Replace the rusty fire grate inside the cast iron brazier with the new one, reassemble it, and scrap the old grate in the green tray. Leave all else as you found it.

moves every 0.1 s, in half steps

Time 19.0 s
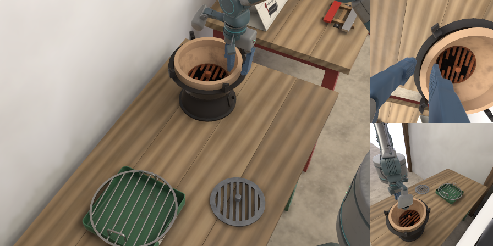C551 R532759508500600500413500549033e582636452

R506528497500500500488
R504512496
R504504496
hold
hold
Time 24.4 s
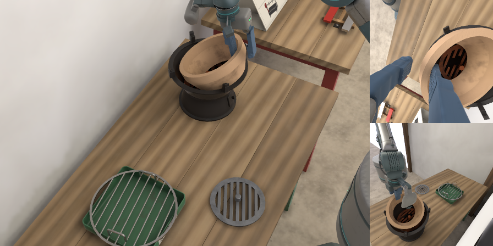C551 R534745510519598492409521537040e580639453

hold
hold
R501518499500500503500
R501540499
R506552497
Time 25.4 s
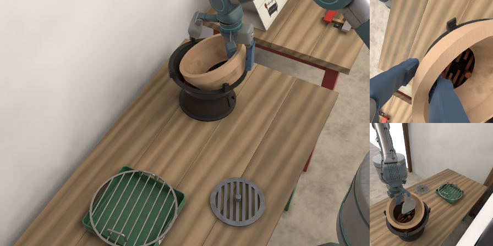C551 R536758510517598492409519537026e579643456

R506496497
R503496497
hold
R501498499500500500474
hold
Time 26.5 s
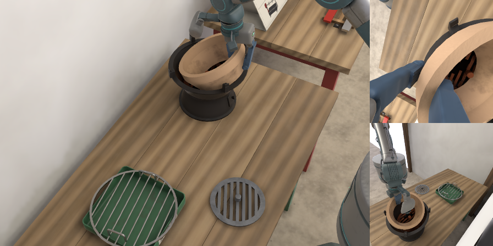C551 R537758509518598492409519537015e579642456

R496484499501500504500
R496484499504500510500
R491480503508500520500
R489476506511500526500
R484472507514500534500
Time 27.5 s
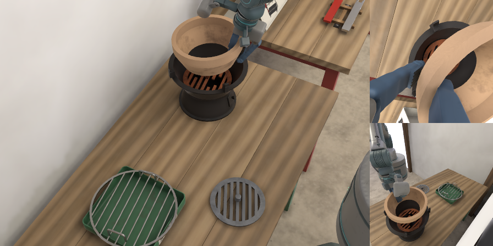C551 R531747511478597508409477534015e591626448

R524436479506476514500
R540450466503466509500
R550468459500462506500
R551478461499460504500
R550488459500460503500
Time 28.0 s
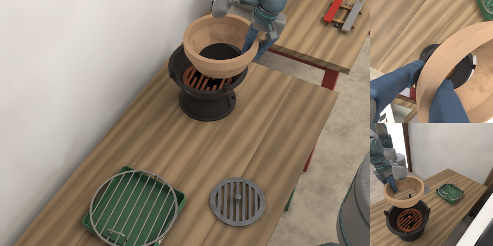C551 R542739503474596501404474503015e601617442

R550492459500460503500
R551496458499462504500
R551498458497462506500
R553500459499460504500
R551504458499460504500
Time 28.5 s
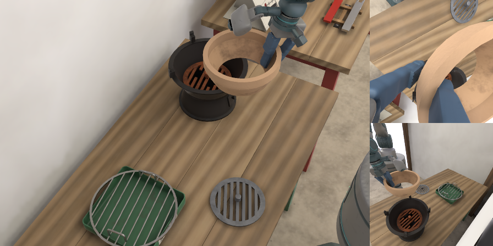C551 R555740493475597492409474468015e607613440

R551510458497460503500
R551516458496462504500
R550528459496462504500
R551542461496462504500
R543568466497468503500
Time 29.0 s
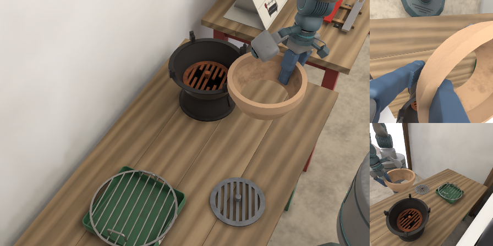C551 R568750483480596483426474438015e609613441

R531590475497478503500
R516604485497490503500
R506606492
R501606496496500504500
R503606497
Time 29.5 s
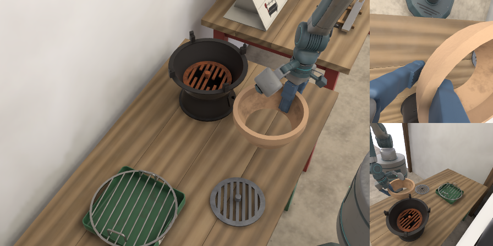C551 R570779481482597482430475433015e601627457

R503598497
R501586496
R500566497
R500546497
R499528499
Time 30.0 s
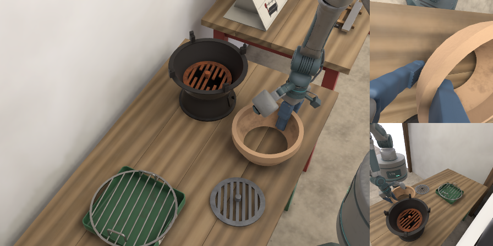C551 R570800481482597482430474433015e595645469

R500516497
R500506497
hold
hold
hold
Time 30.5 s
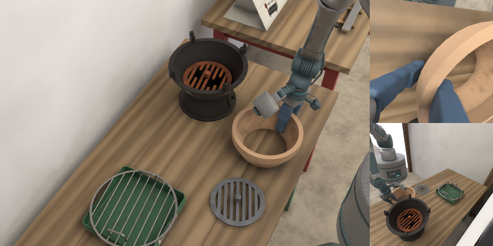C551 R570802481479596481431472434015e595648471

R501500496500500500525
hold
hold
R500496497500500497500
hold
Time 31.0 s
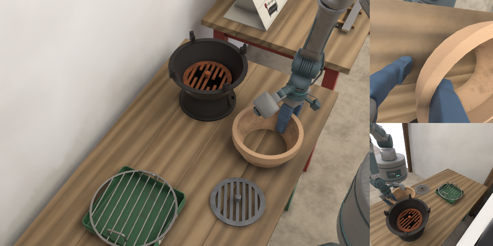C551 R570802481480596480431472434040e595649471

hold
R501488499
R504468501
R508440506
R515416510
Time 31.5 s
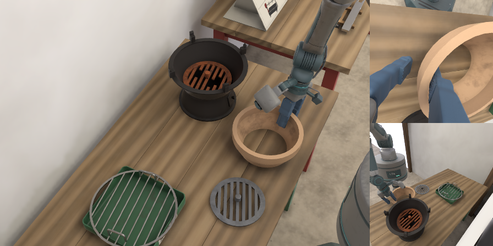C551 R571794482480596480431472434040e597643469

R515400513
R510390513500500500500
R494388511501500499492
R476388513
R456396518501500496500
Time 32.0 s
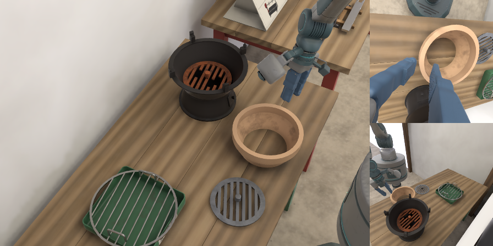C551 R570766486480596482430473434032e605624455

R440406528504500493500
R426422536507500493500
R416434540507498493500
R408446543507498493500
R405458546509500492500
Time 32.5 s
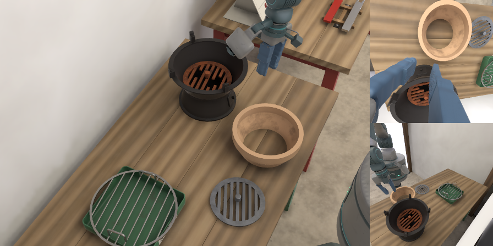C551 R552749495487598487429481432032e599620447

R402468546509500492500
R401474547509500492500
R399480549510500493500
R398486550510500493500
R401498547510500493500
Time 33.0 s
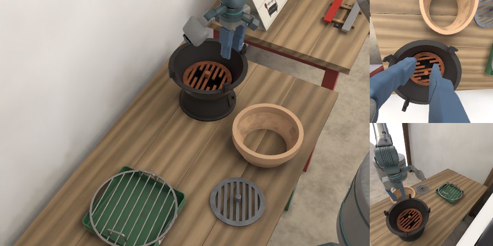C551 R524743510496600495428494431032e585632450

R405512546510500493500
R426526536509500494500
R455536522506500497500
R482532510
R496516501
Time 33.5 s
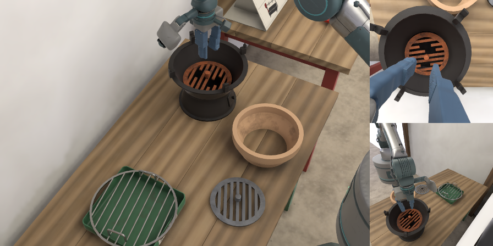C551 R510750516501600499427500431032e572649455

hold
hold
R503524500
R503554500
R504582499
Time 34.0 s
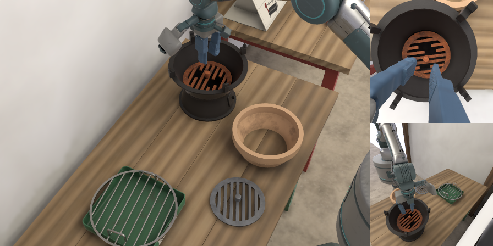C551 R510756516500600499428500431032e572652456

R503590500
R506584500
R506568503
R506548500
R506532500501500501490
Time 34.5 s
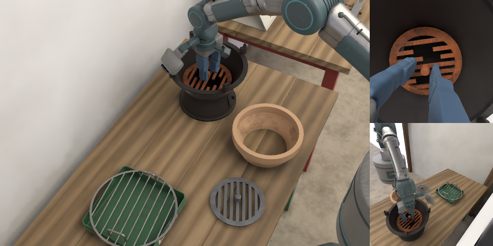C551 R510776517500600499428500431032e569662460

R506514500
R506504503
hold
hold
R501496499500500500478
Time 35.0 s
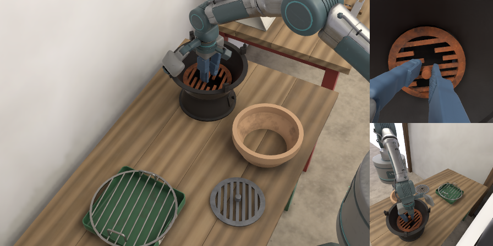C551 R511778518500600500428500431018e569663460

hold
hold
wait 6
R501492499
hold
hold
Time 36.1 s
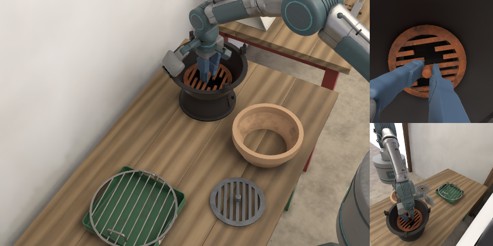C551 R511778518500600500428499431017e569663460

R503472497
R503446497
R501416499
R501398499
R500386500
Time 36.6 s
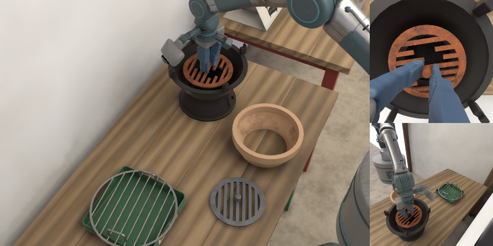C551 R511764518499600500428500431017e571655458

R501382496
R496388479
R489400455
R481428423
R475456401
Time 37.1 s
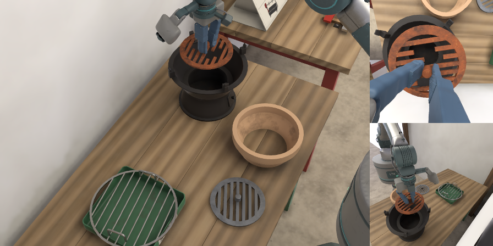C551 R509739509499600500427500431017e575640449

R474482388
R474494388
R475504389
R474510391
R474516391
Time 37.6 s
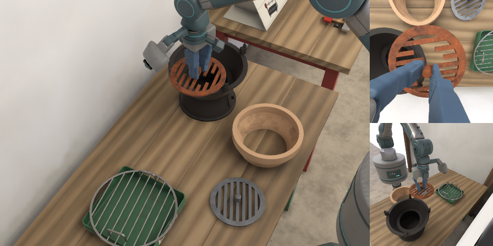C551 R501739481500600500427500431017e572631434

R474522394
R478536401
R482554411
R488576433
R493594456
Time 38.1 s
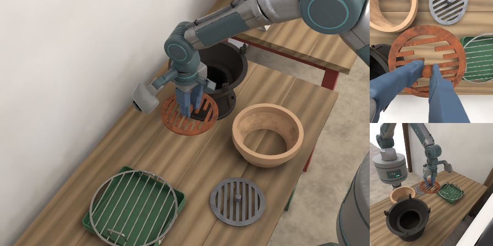C551 R495752457500600500428500431017e566632425

R497604480
R503606494
R504606501500500500500
R504606501
R504604501
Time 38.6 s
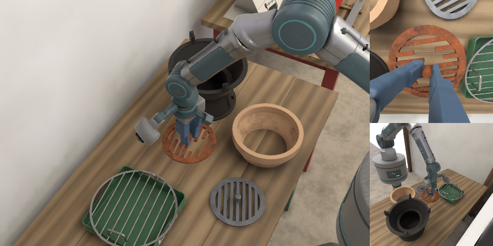C551 R494781455500600499428500431017e555648428

R504598501
R506578500
R503556500
R503532500
R503520500
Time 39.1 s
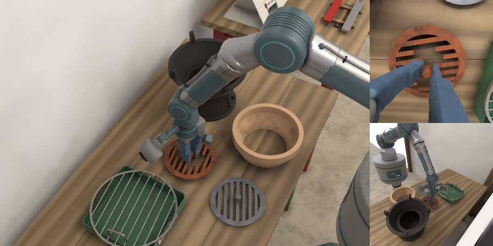C551 R494801455500600499428500431017e549662431

R503506500
hold
hold
hold
hold
R501494501
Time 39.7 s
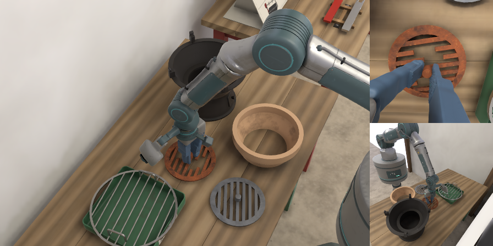C551 R494803455500600500428500431017e548663431

R503496503
hold
hold
hold
R501496499500500500515
hold
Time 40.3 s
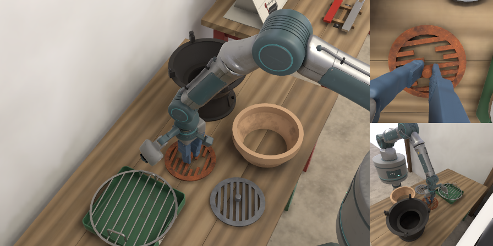C551 R495803455500600499428500431017e548664431

hold
hold
R503488500
R500470497
R503446492
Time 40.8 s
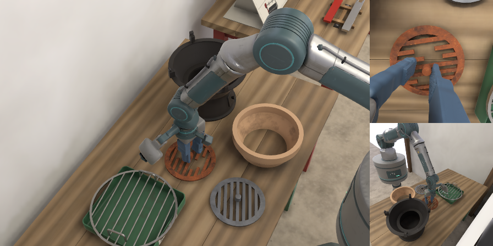C551 R494802455500600499428500431032e549662431

R513428482
R533426465
R553444442
R567466426
R571482419
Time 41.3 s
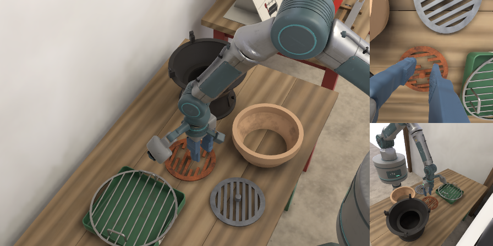C551 R503787444499600500428499431032e555645424

R576492417
R576500417
R573502420
R570504423
R563504433
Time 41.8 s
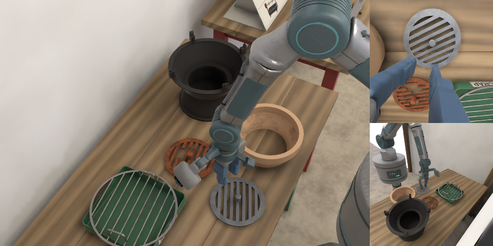C551 R521787423499600500428499431032e559635413

R549502449
R530502471
R514500489
R504498496
hold
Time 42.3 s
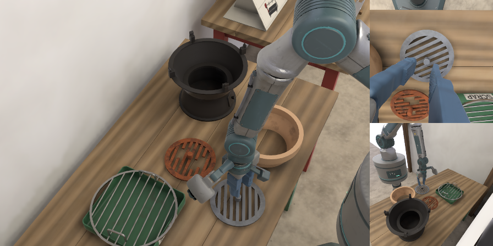C551 R528788415500600500428499431032e559634409

hold
hold
R500522500
R499548499
R503562500501500499500
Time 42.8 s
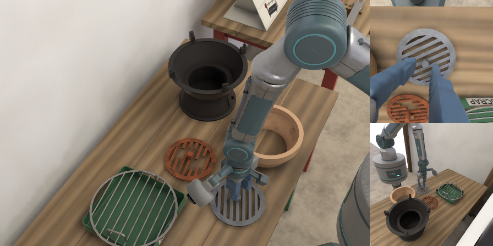C551 R527794415500600499428500431032e556638409

R504558501
R507546501
R506530503500500503490
R507514504
hold
